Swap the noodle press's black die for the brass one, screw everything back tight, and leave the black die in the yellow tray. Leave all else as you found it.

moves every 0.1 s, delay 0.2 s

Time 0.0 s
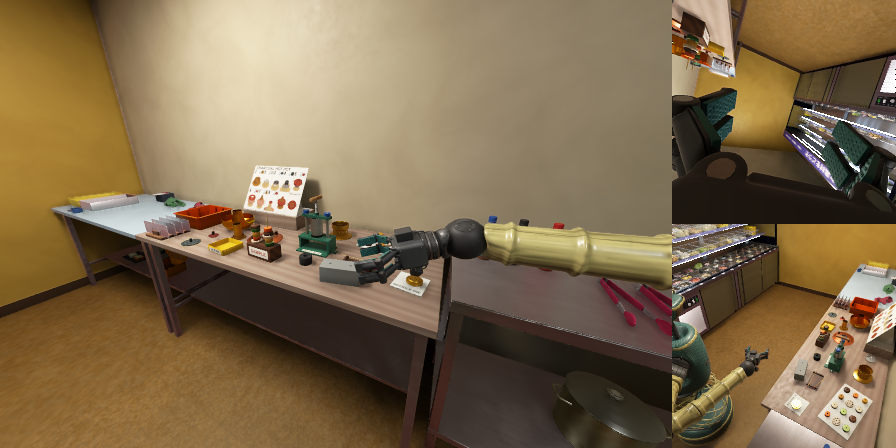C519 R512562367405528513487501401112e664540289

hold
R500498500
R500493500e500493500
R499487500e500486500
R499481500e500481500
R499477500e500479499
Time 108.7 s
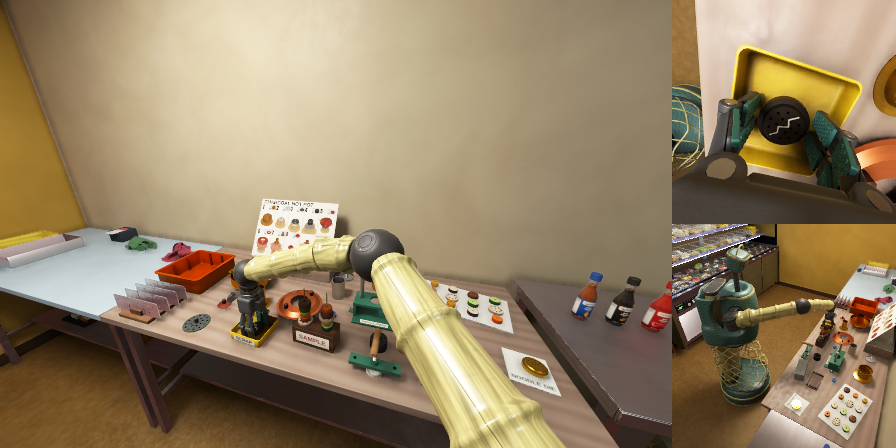C519 R424657414500600500535500594069e522555359

R500473499500500500505
R500460500e505479495
R500452500500499500500e506477494
R500448500e506475493
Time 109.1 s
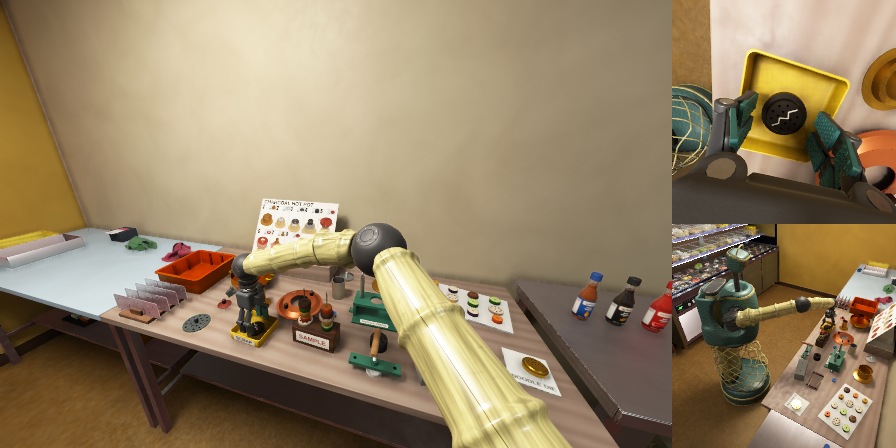C519 R424649414500600500535500594074e522551358

R500446499500499500500e505474492
R500445499500498500500e504475491
R502446498e505477492
R508449498500499499500e510476491
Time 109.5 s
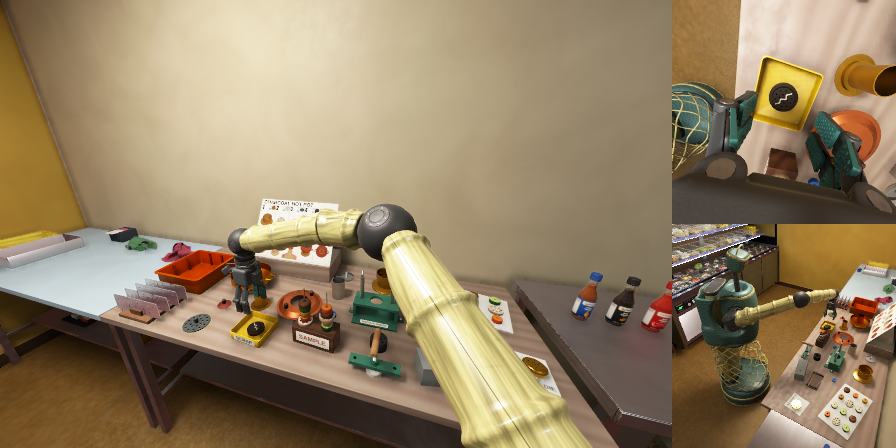C519 R424623414500600500533500595074e526537354

R516450498500498500500e516474492
R528456495e528474493
R538465492499499500500e538475493
R545478492499498500500e544479494
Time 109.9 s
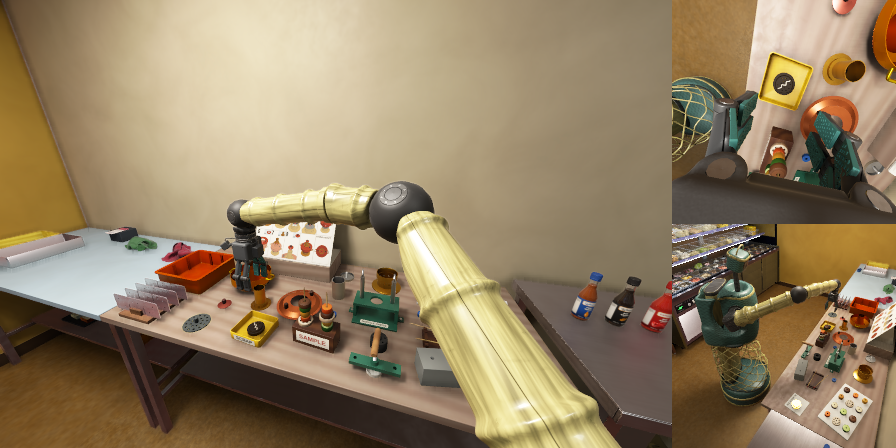C519 R429603413500600501531500595074e530528351

R549488491e549483495
R553497490499498499500e552487495
R554503490499498499500e551491494
R553506491e551494493
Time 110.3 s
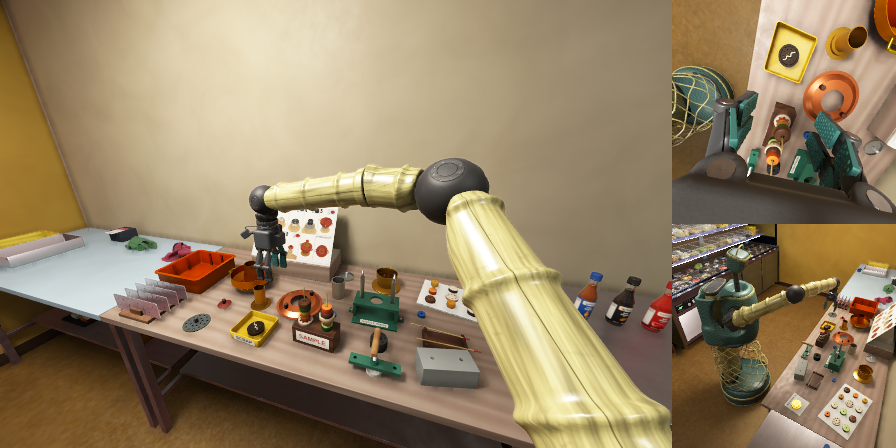C519 R453595408500600500528500596074e555517347

R553507491499498500500e551497492
R554506490e550498490
R553506490500498499500e549499488
R552505490500498499500e547500487
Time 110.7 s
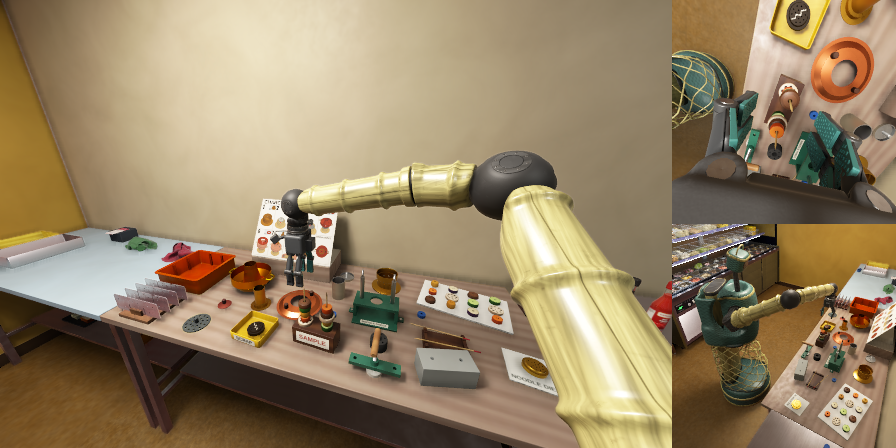C519 R473597405500600500526500597074e573515344

R552506490499498500500e547502485
R553505491499498500500e546503484
R553505490499498499500e545505483
R552505490499498499500e544506481
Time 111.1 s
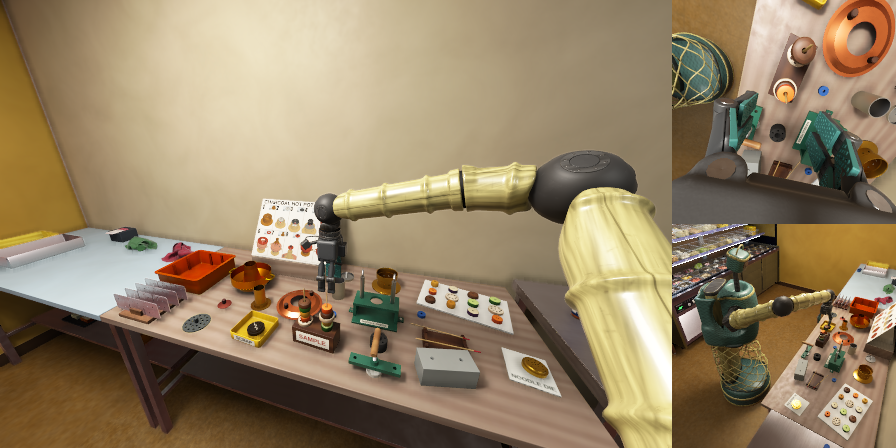C519 R497599401499600500523500597074e595515338

R552506490e544508479
R552505490500498500500e543509478
R553505491500498499500e543510477
R552504491499498499500e541511476
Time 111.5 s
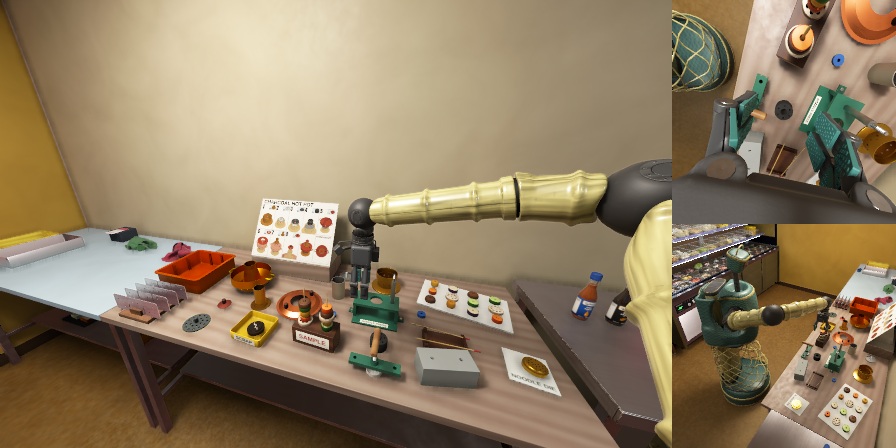C519 R520601396500600500520500598074e615518330

R551505490499498499500e539513475
R552506490500498499500e539515473
R552505490500498500500e538516472
R552505490499498500500e536518472
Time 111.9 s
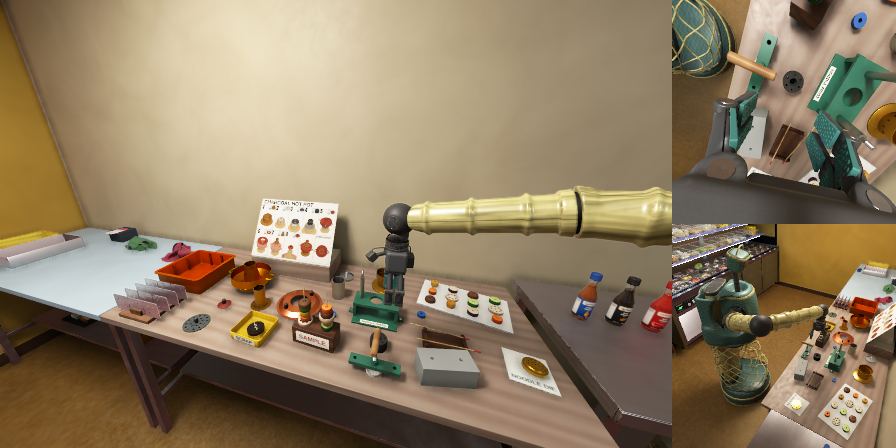C519 R544604392500600500517500599074e634523318

R552504491499498499500e534519471
R551505490500498499500e532521470
R552505490500498499500e531522469
R552505490e529523470
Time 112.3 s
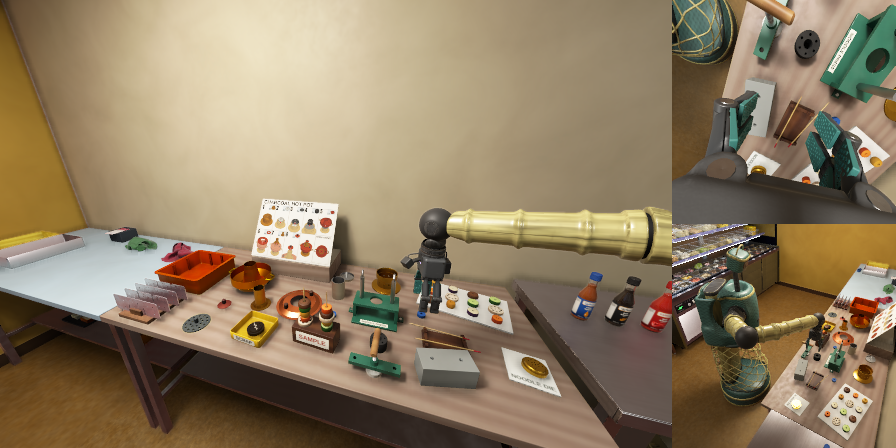C519 R570606387499600500513500599074e655534301

R552505491499498499500e528525469
R552505491e525525469
R552505490500498499500e523528470
R552504490500498499500e522529469
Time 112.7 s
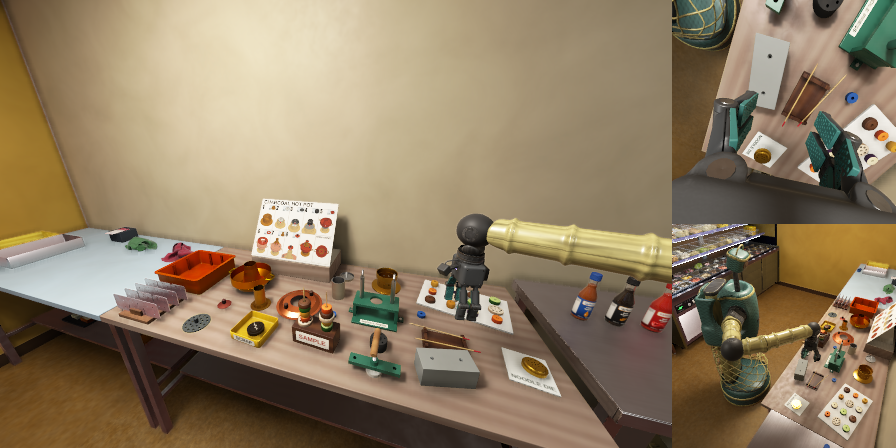C519 R591608384499600500510500599074e665543291

R553505490e519530471
R552504491500499499500
R551505491499498499500
R551508491499498499500
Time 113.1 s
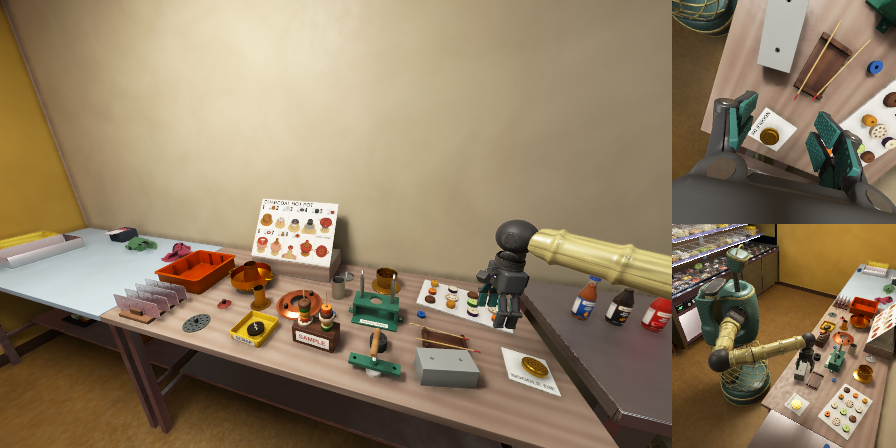C519 R614611380499600500508500600074e675556277

R550513491500498499500
R547521492
R542529493500499499500
R534538494
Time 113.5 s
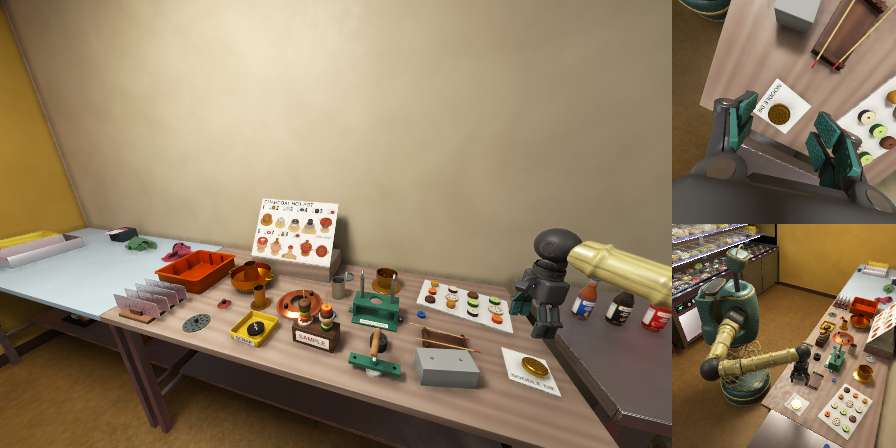C519 R637616376499600500505500600074e680570265

R525544495500499499500
R515547497500498499500
R507546498
R501535499500499499500
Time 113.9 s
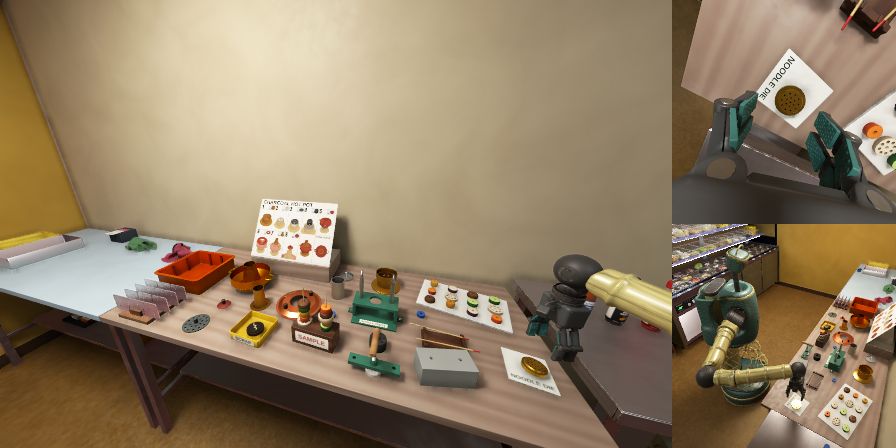C519 R650634373499600500503500600074e682583258

R498522499
R497510500
R496505500
R496501500500499500500
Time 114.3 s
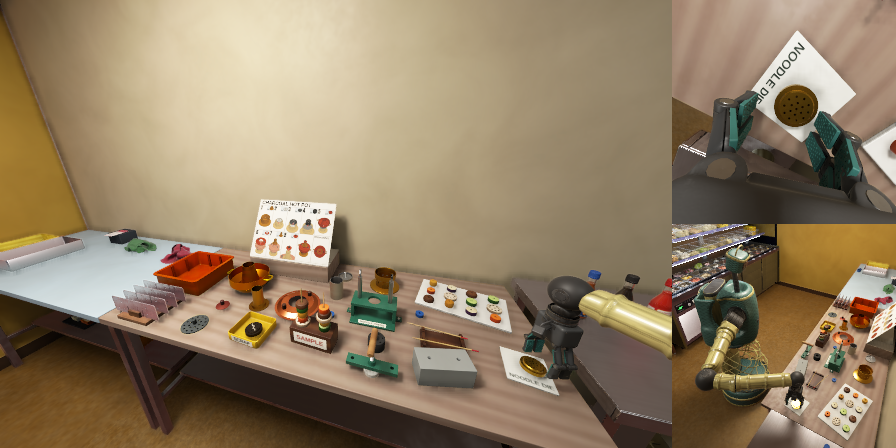C519 R650649373500600499502501600074e679585257

hold
hold
hold
hold
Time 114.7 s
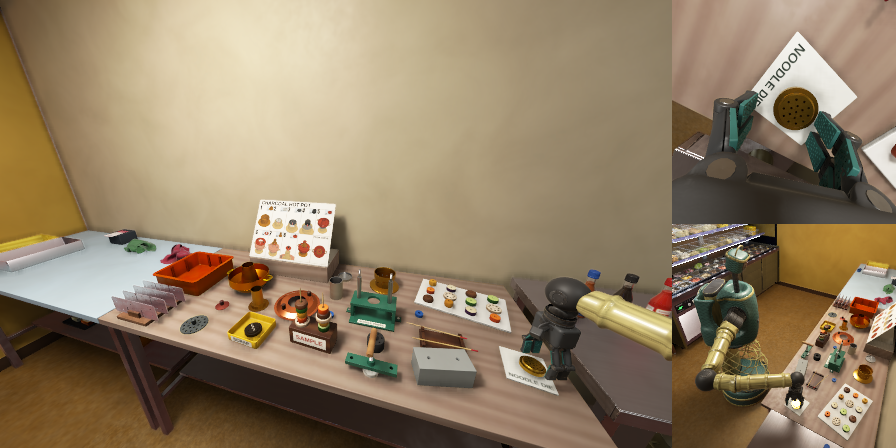C519 R648649373500600500501500600074e679585257

hold
hold
hold
hold
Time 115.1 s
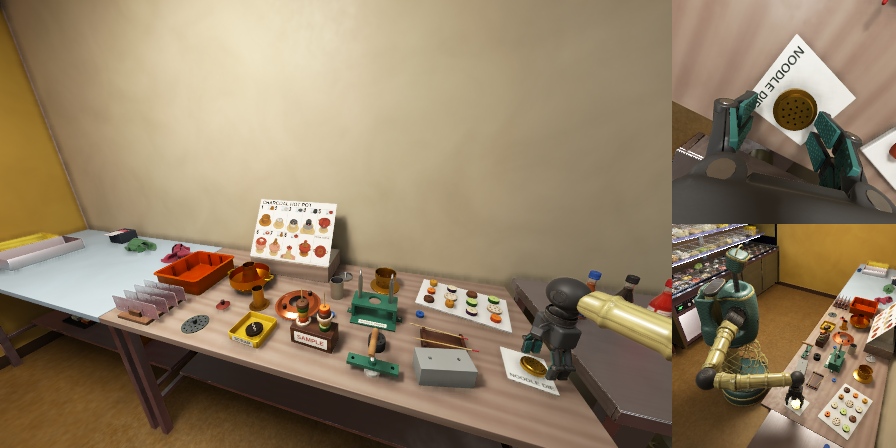C519 R650649373500600500501500600074e681585257

hold
R502502500
R503503500
hold
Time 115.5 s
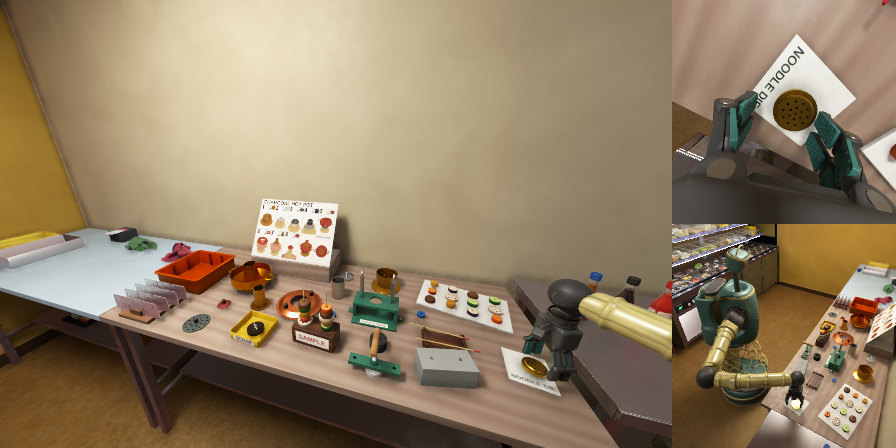C519 R652649373500600500501500600074e683585257

hold
hold
hold
R494503506
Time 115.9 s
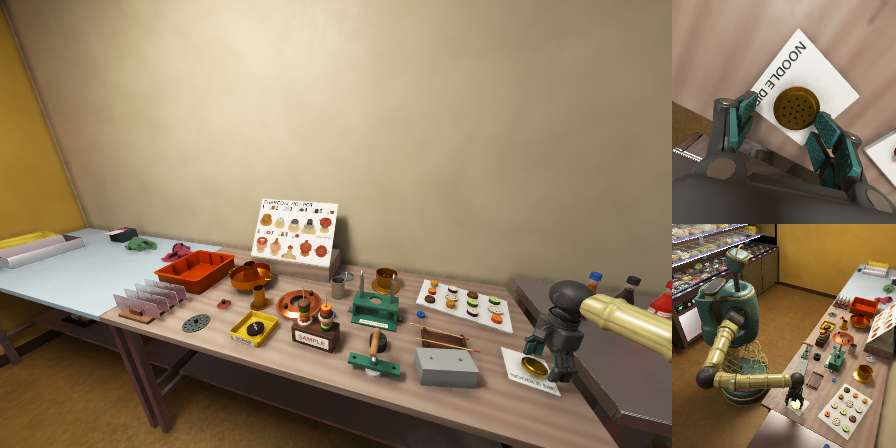C519 R652650373499600499501501600074e682585257

R491508512500500499500
R492510509
R495510502
R498506499
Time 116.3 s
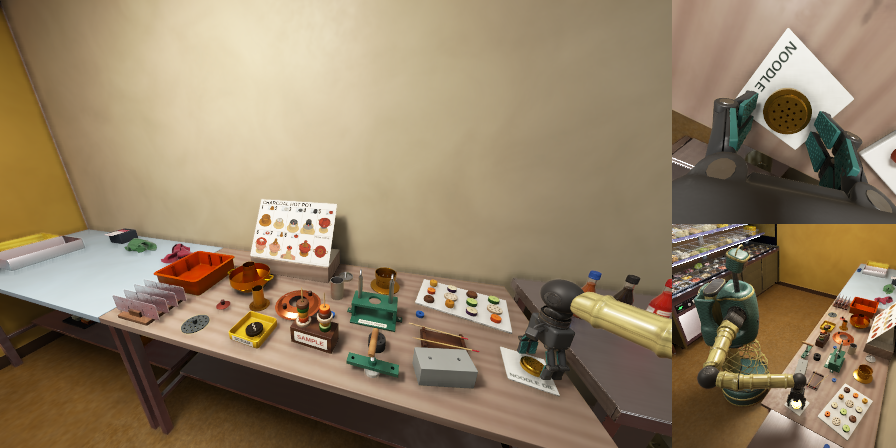C519 R649653376500600499501501600074e680581260

R499501500501500500500
hold
R499500500500500500478
hold
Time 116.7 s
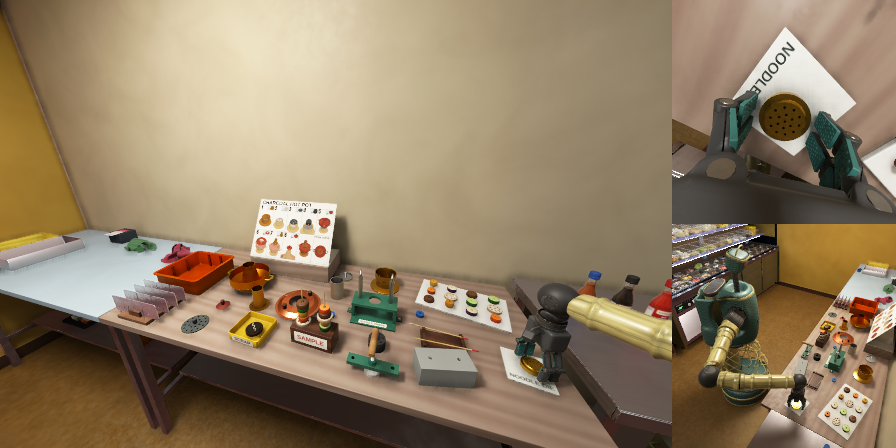C519 R649655376500600500501500600074e680580261

hold
hold
hold
hold
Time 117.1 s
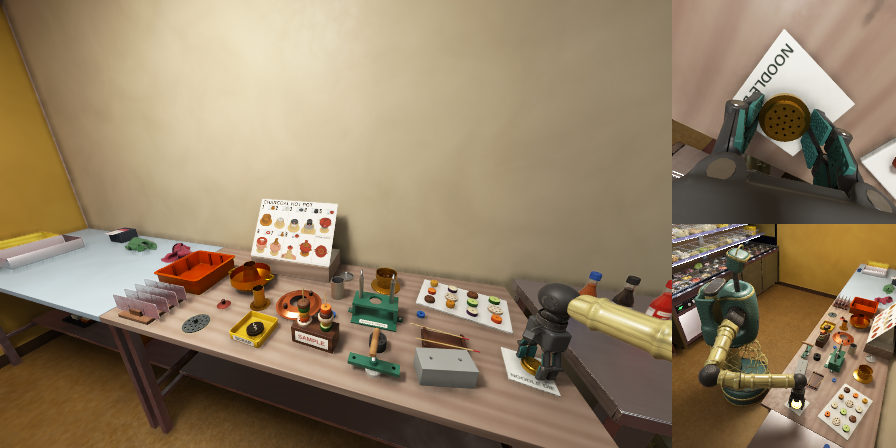C519 R650655377500600500501500600060e681580262

hold
R500489500
R498476501
R491461504501499500500
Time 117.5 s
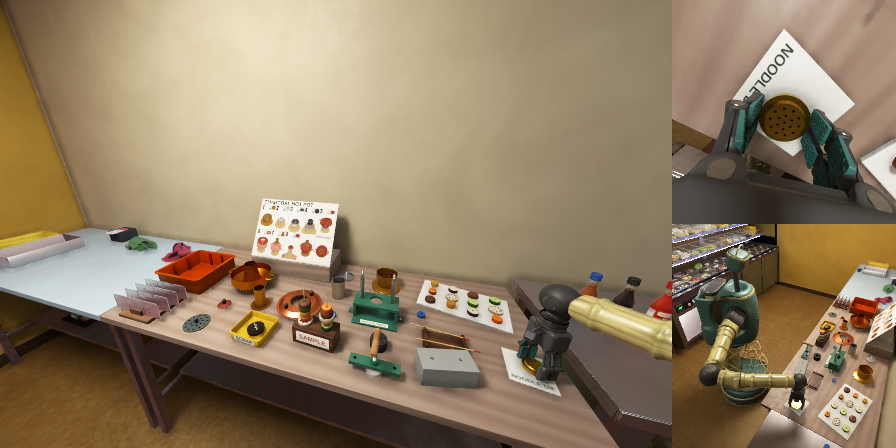C519 R651653376500600499501501600060e682580261

R483452507500498500500
R473452513500497499500
R465458517500497499500e491470525
R458463519e489470527
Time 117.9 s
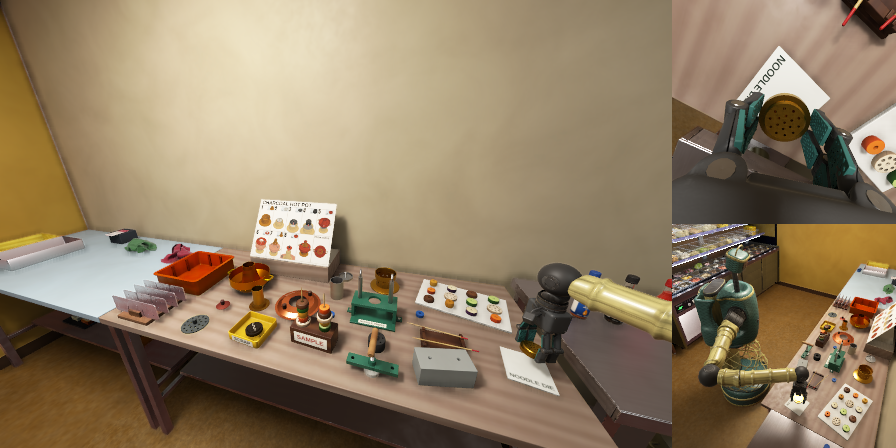C519 R644639379500600500499500600060e678577263

R455469520500498500500
R453473523500497500500
R454477523500497500500
R454479524501497500500
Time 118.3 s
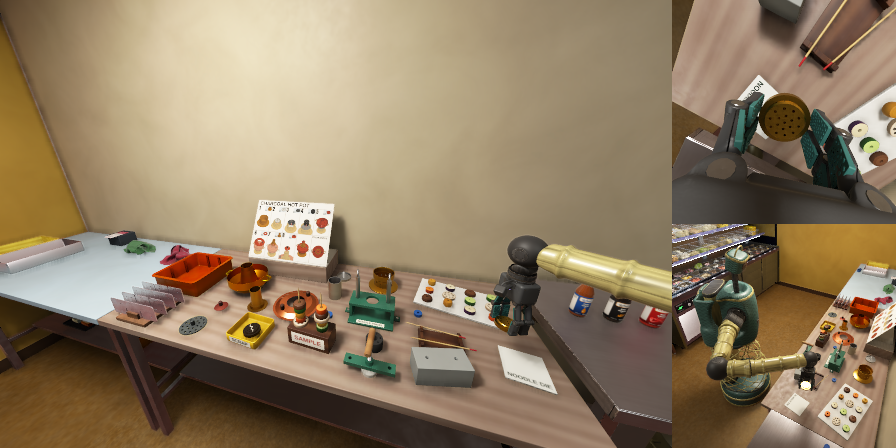C519 R624625387500600500495500600060e669561275

R456480524501497500500e482482528
R459482523500497500500
R461483524500497501500
R463483524501497501500
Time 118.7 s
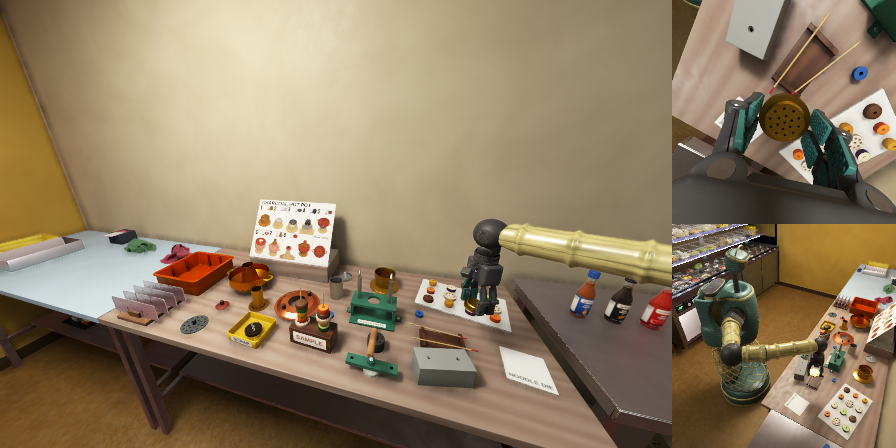C519 R606615398501600500490501599060e663546291

R465484524501497501500
R464484524500497501500e473486529
R459482524500497501500
R455480523501497500500
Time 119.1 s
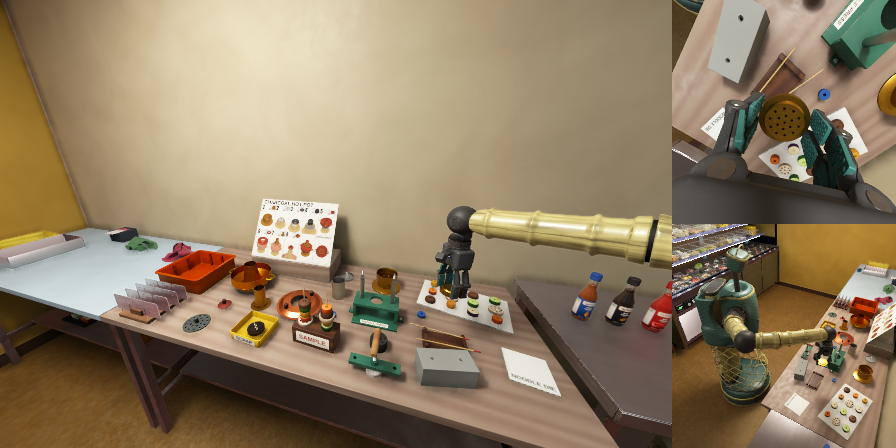C519 R591608409501600499485501599060e653536305

R454478522501497500500
R456480522501497500500e466488527
R459482524501497500500e466491526
R458485524500497500500e464491526
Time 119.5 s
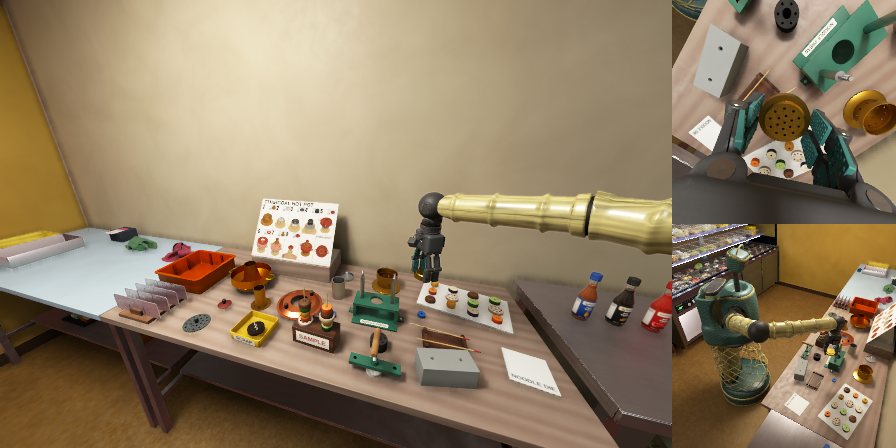C519 R572600419501600499481501598060e640529318

R454488524500497500500e461493527
R454500523501497500500e463499526
R459514521501497500500
R471530517501497500500
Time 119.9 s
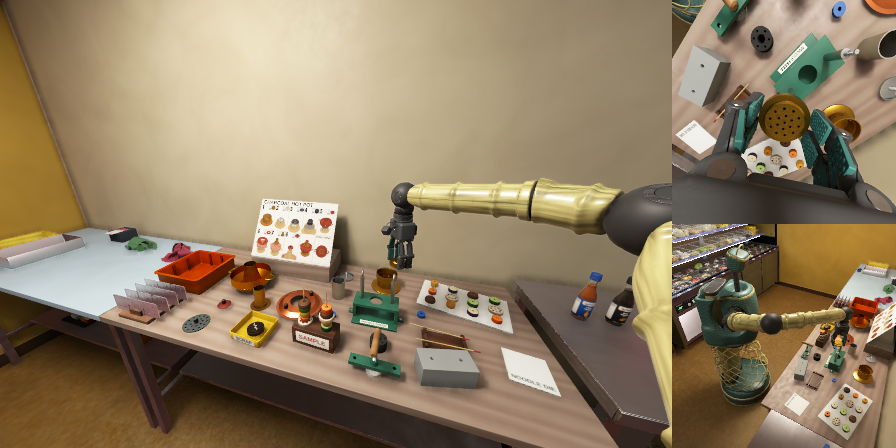C519 R552595430501600499476501597060e623526330

R481542512501497500500
R490548505501497501500e496522514
R496550501e502524511
R500550500500498500500e502522509
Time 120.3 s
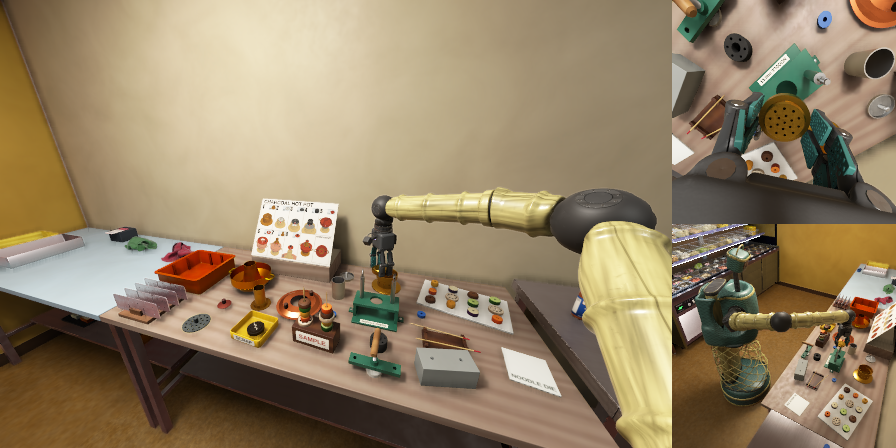C519 R540610437501600500471501596060e610530340

R501547500500497500500e501520509
R501537499e501516507
R501524498501499500500e501510504
R501511498
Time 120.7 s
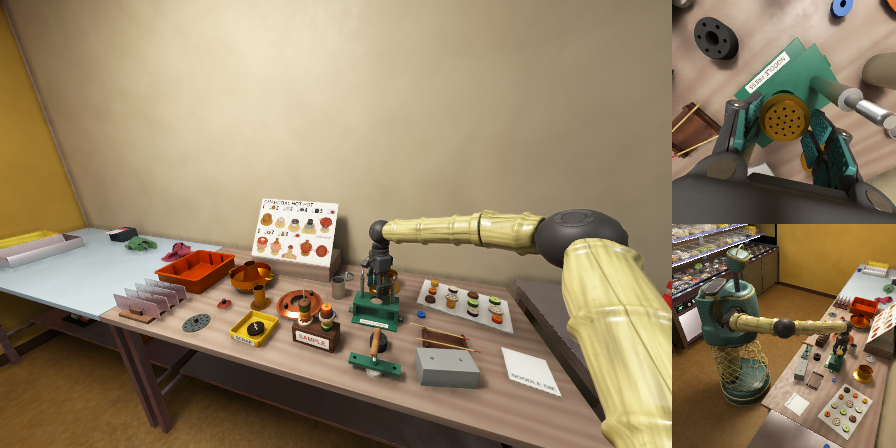C519 R539632437500600499468501595060e610540344

hold
hold
hold
hold
hold
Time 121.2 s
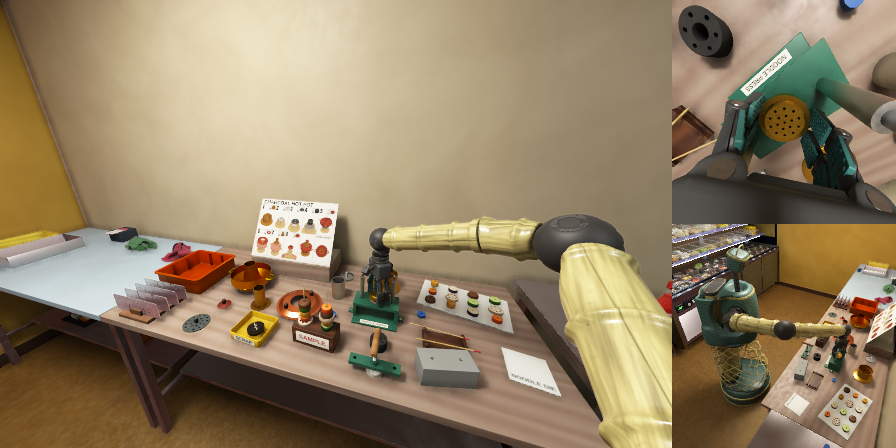C519 R540637437500600500468500595060e611543345

R499497500
R498496499
R498497499
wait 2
R499500500
R499502499
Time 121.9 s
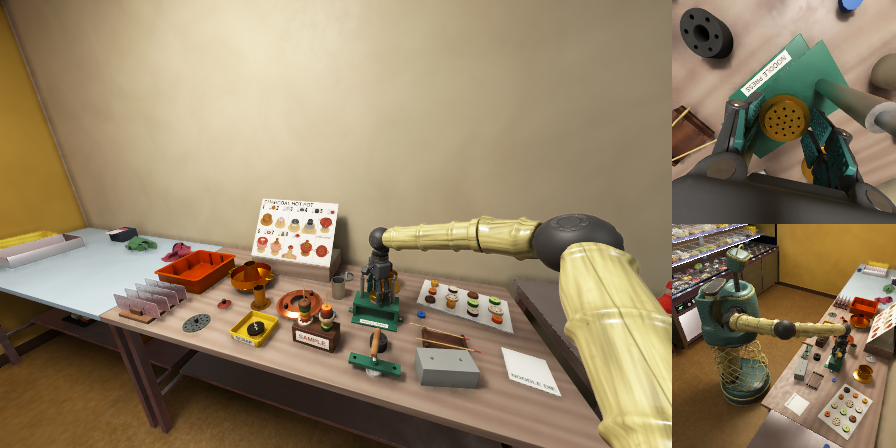C519 R539636437500600500468500595060e610542346

R499503499
R500504500
R500504500
R499504500
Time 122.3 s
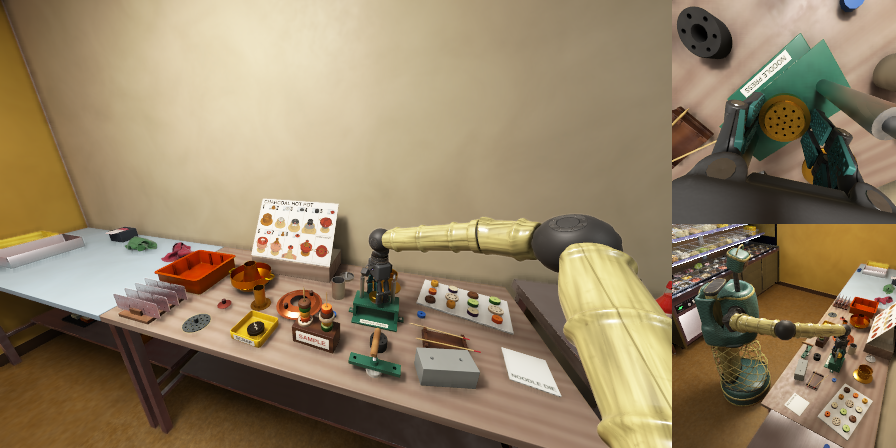C519 R539638436500600500468500595060e610543346

R499501499
hold
hold
hold
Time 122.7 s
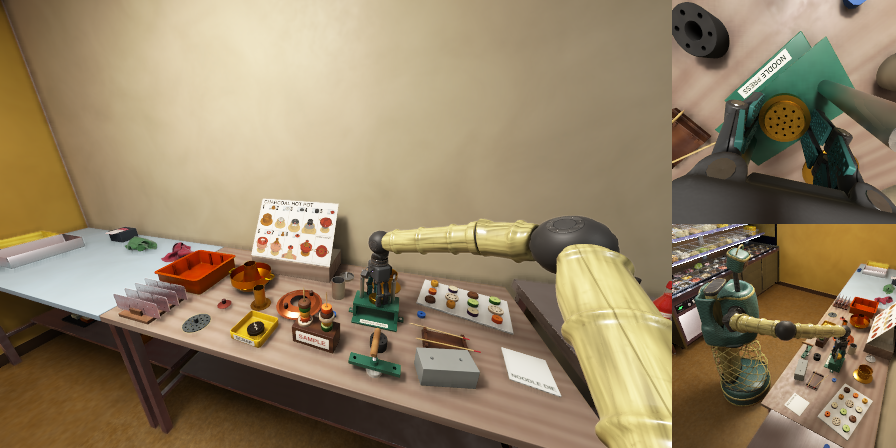C519 R539640437500600500468500595060e610544346

R500500500500500500514
hold
hold
hold
hold
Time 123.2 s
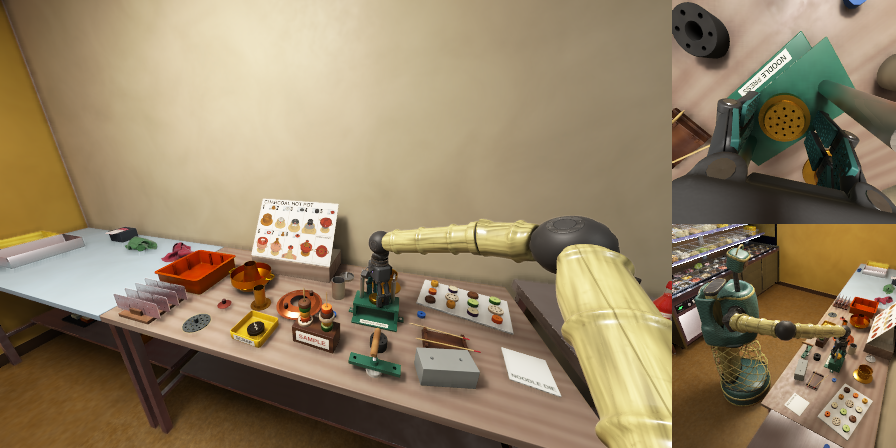C519 R539640437500600500468500595075e610544346

hold
R499488500
R499475500e502492496
R497462501501503501500e502487494
R495456503501507502500e500483493
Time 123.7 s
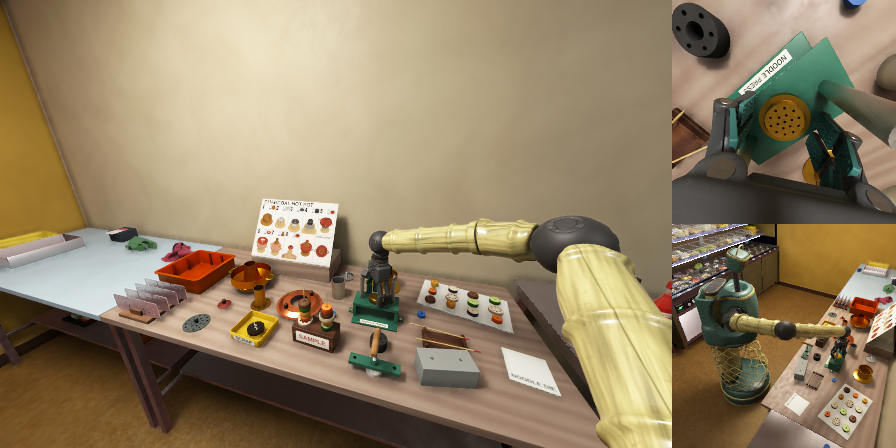C519 R539638437500600500468500595075e610543346

R492451507502511503500e497481493
R487451511502514505500e493482495
R481454516502515506500e486485500
R475460521502516506500e478489505
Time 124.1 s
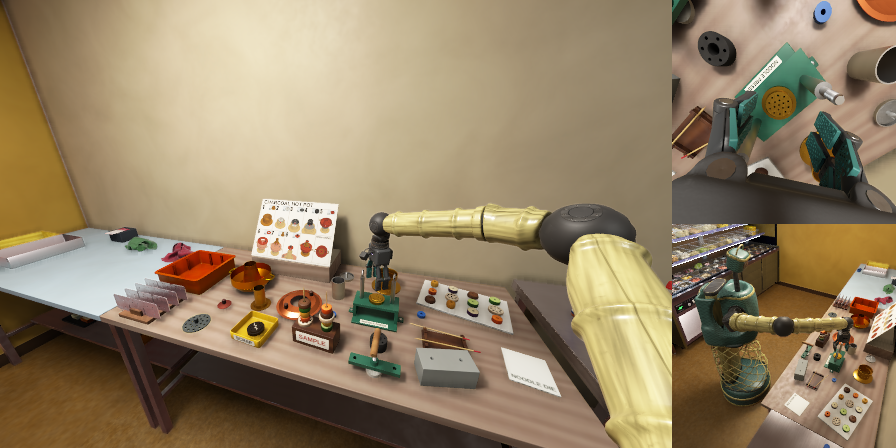C519 R537620438497600502477497597075e610536343

R469471527502517506500e471494510
R465484531502518506500e467501514
R465505530502518507500e470510517
R468525527502517507500e475517516
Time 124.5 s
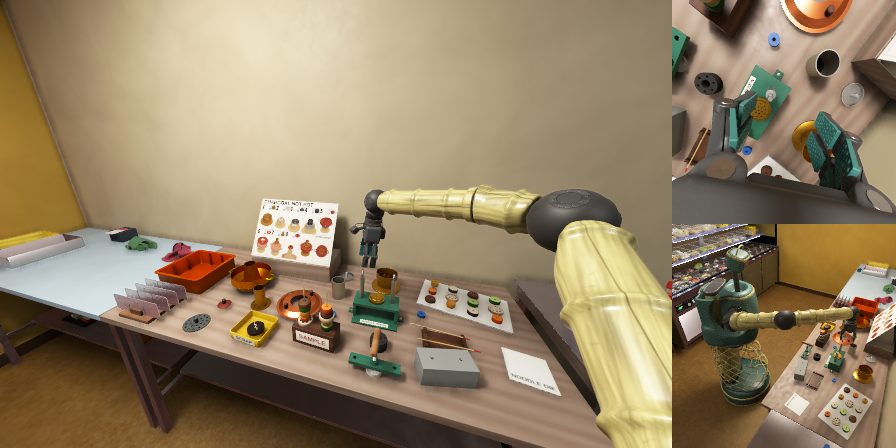C519 R527602448489599506502494600074e601531345

R474539522502517507500e483521514
R478546517502517508500e490522512
R482548513501516508500e495524510
R486546510501514507500
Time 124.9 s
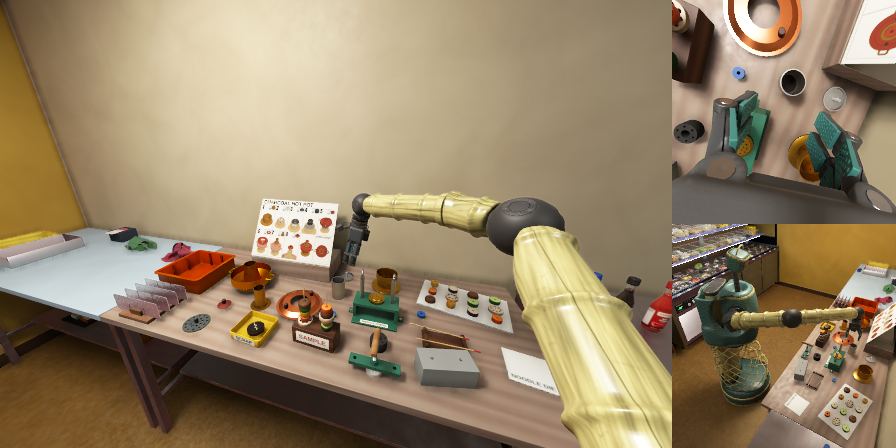C519 R513610460482598512530494595075e589537352

R490536507501512507500
R493524504500510506500
R497513501500507503500
R499507500501503501500
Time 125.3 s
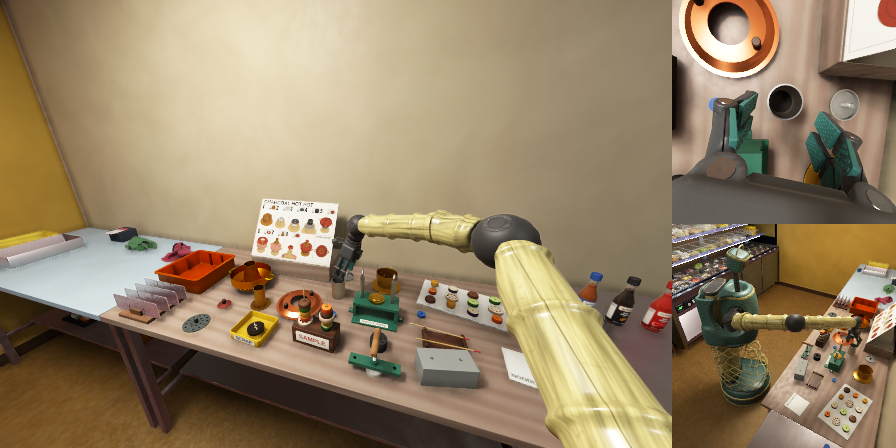C519 R506629464474595517551498586075e586546356

R499503500501501501500
hold
hold
hold
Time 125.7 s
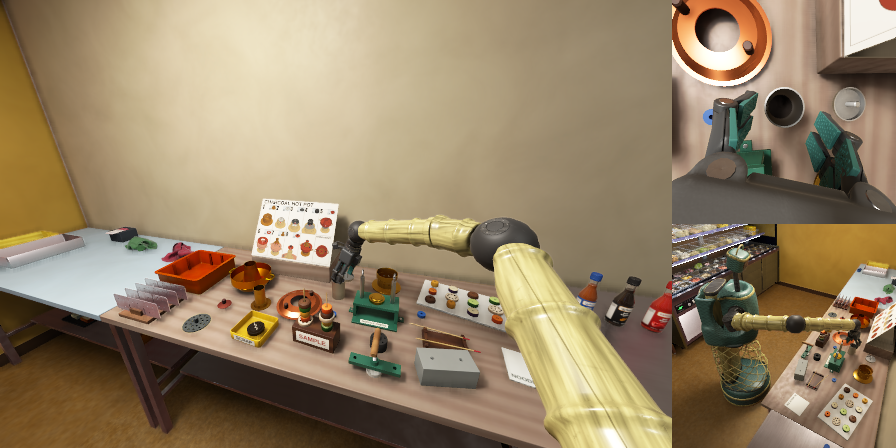C519 R505633465472594519557500582075e586548357

hold
R497509502
R494519504
R492525505
R492524505e492517507
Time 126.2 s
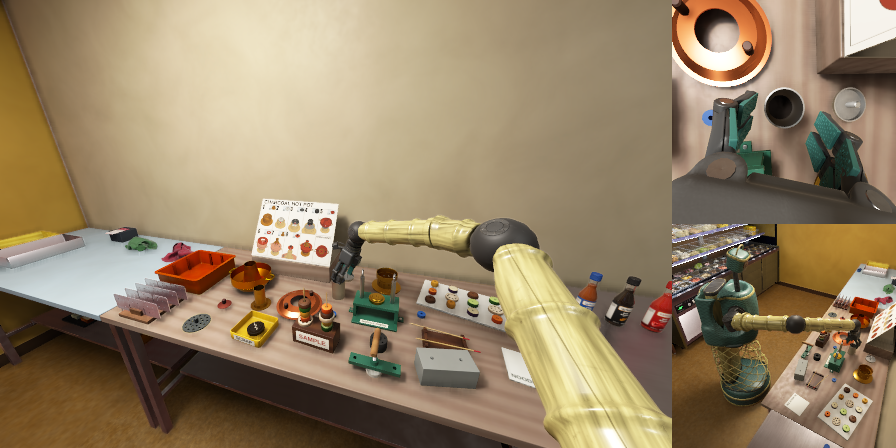C519 R504634466472594519556500583074e586549358

R494520503
R496515503
R498507502
hold
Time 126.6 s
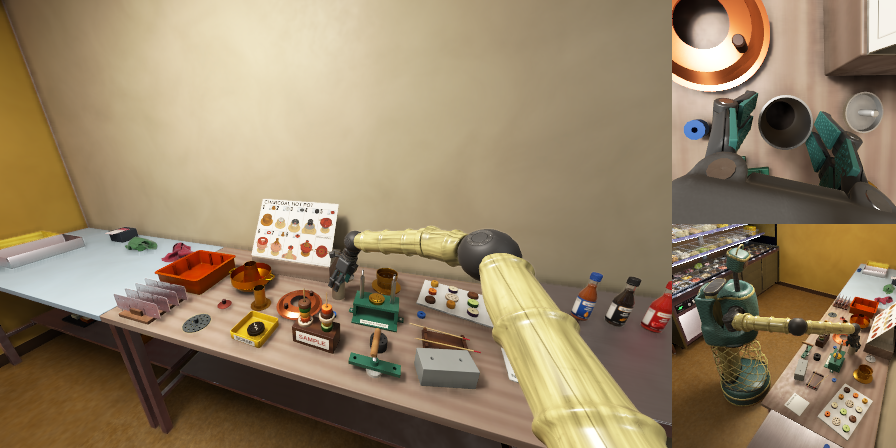C519 R501646468472594519556500583075e581557360

R499499499
R499500499500500500476
hold
R500499500
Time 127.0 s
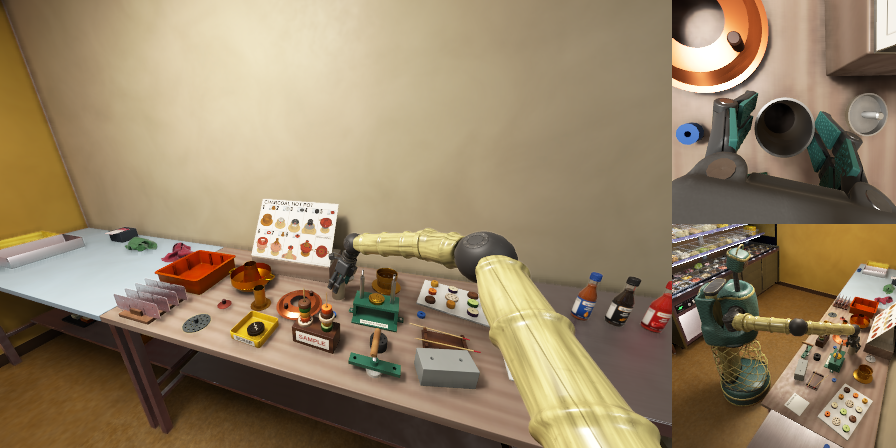C519 R501647468472594519556500583074e581557361

hold
hold
hold
R500487500
R500473500
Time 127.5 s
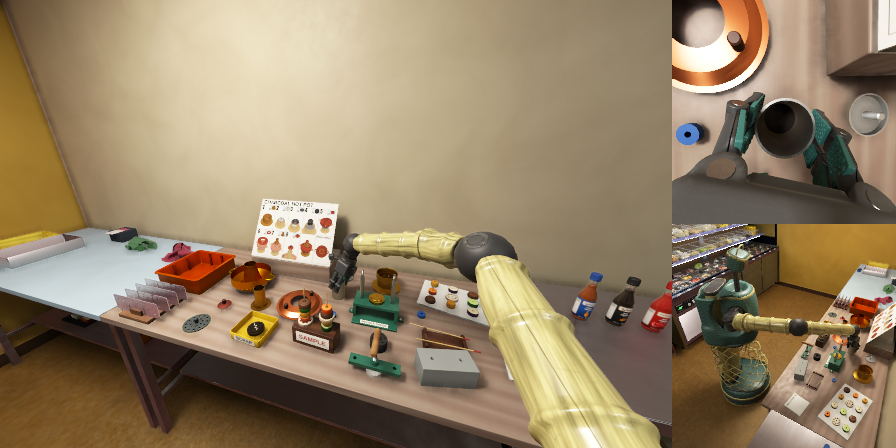C519 R501647468472594519556500583059e581557361

R500456499
R500447497e503478494
R503444496
R507446494500499500500
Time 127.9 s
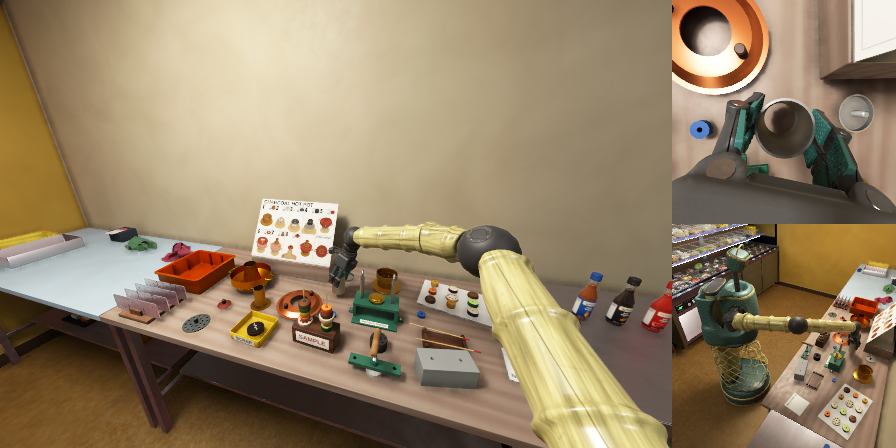C519 R501637468472594519556500583059e581551359

R512447490
R516449485e520475485
R522452481
R527458478500499500500
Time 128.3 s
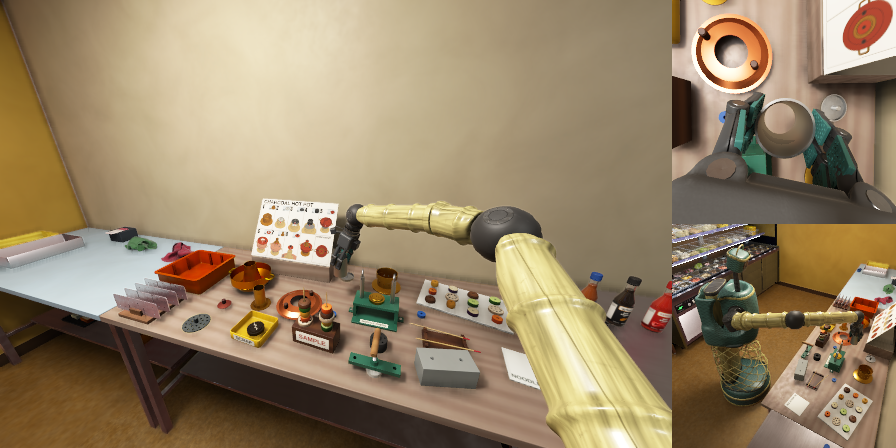C519 R504614465472594519556500583059e585540354

R531463474
R533469471499499500500
R536475469e542488474
R538484468
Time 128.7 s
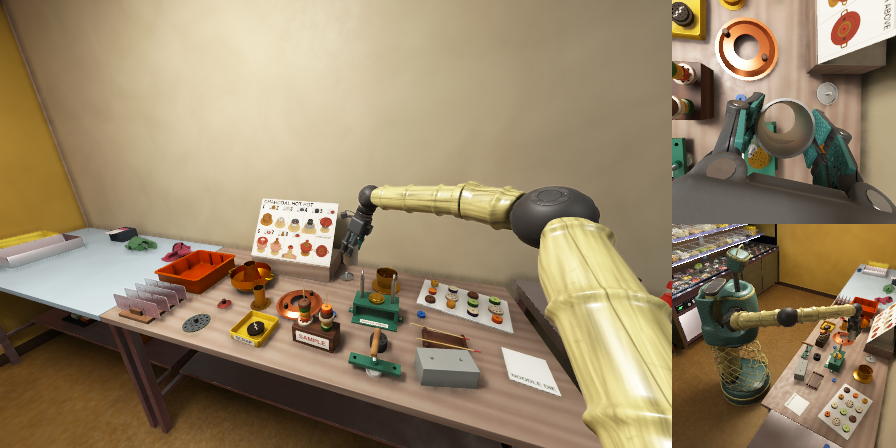C519 R515595456472594519555499583059e598529345

R538501469500499501500
R533519471
R523537480499499500500
R513546489e517518498
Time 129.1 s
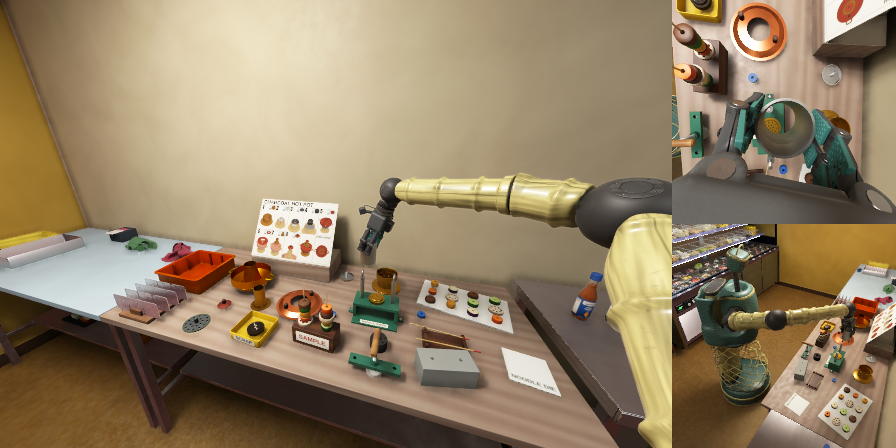C519 R531589443471594519554499584059e617525333

R505549495e509520505
R502548497e504518508
R501536499500499500500e501513507
R500524498e500509505
